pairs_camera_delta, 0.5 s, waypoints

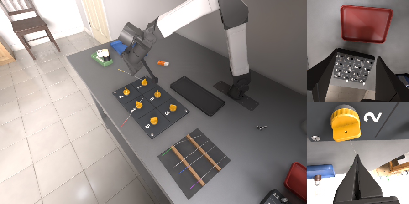R -100 -134 721, -51 28 81, -53 64 -56, 0. L 435 174 318, -3 64 76, 59 63 -51, 75. Camera 496, -1 -66 -75

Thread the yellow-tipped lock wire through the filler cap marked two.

R: position x=+2 y=+1 z=-2 rotation rx=+0.0 ry=-0.3 rz=+0.1 | L: position x=+0 y=-1 z=+0 rotation rx=+0.2 ry=+0.6 rz=-0.2
